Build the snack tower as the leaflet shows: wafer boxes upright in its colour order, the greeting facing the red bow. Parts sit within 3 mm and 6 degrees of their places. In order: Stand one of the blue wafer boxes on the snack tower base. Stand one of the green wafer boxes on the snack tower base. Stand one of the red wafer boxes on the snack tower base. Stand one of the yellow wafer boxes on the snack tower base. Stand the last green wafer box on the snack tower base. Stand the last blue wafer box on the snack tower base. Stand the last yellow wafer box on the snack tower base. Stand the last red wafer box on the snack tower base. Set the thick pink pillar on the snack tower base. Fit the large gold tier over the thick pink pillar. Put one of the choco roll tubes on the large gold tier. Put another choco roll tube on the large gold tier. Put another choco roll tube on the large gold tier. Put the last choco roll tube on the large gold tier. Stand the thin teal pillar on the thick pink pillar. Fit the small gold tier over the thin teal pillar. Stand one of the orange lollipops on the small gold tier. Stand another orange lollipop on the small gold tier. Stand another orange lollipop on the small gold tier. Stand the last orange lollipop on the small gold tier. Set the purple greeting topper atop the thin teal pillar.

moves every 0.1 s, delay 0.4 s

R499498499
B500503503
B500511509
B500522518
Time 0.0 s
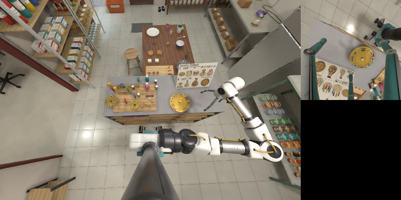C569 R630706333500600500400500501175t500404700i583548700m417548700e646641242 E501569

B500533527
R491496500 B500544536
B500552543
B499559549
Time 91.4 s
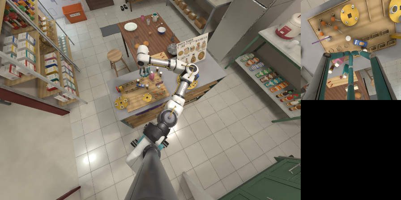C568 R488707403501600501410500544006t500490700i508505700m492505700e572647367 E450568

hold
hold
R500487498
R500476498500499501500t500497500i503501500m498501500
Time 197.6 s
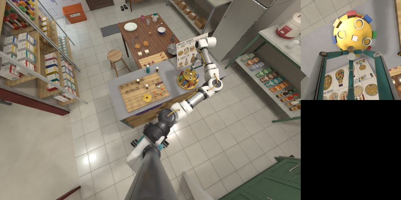C568 R614711432498600502414497551021t500485699i515509699m484510699e604647337 E450568

Ri501500500m499500500
Rt500499500i501501500m499501500
Rt500498500i501501499m498501500
Rt500497500i502501500m498501500
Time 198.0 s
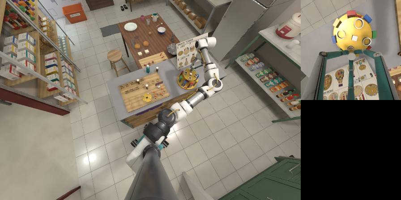C568 R614711432498600502414497551022t500485699i515510699m484510699e604647337 E450568

Rt500492500i505503500m495503500
Rt500493500m496502500
R499499499t500495500i503501500m498500500
hold
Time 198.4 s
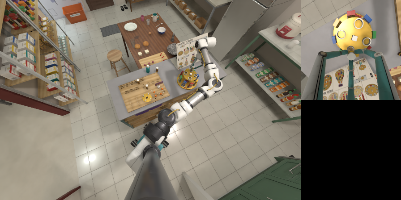C568 R614711432498600502414497551026t500483699i517511699m482511699e604647337 E450568

Ri501500500
hold
hold
R499486498t500498500i502501500m498501500
R495475499
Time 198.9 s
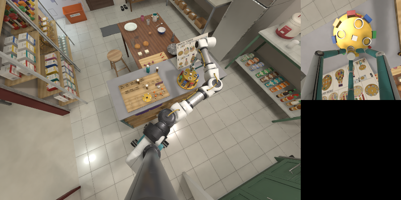C568 R614711432498600502414497551038t500474699i522513699m477513699e604647337 E450568

R480469503
R461473507500501500500
R445484512500502500500
R436494514500503500500
R433503515499503500500
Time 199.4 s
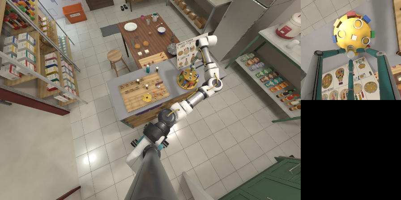C568 R613707432498600502414497551042t500473699i524514699m476514699e604646338 E450568

R433507515499503500500
R432509515499503500500
R432510515500503500500
R433510515500503500500
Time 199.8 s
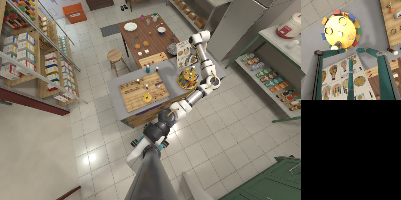C568 R596702437498600503415497553043t500472699i524514699m476514699e601646342 E450568

R433510515500503500500
R433510515499503500500
R433510515499503500500
R433511514
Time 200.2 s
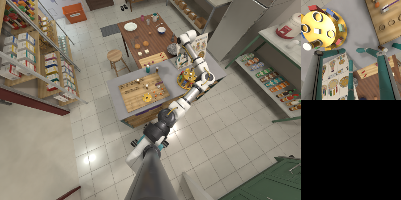C568 R576705441499600501417498556043t500472699i524514699m476514699e595647349 E450568

R434513514500503500500
R437519513e458508527
R441526513500503499500e457508524
R450537510e463509518
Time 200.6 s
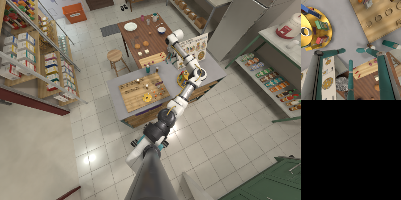C568 R551709448499600500420499559043t500472699i524514699m476514699e584649359 E450568

R461544508500502500500
R476543504
R488536501
R496522499
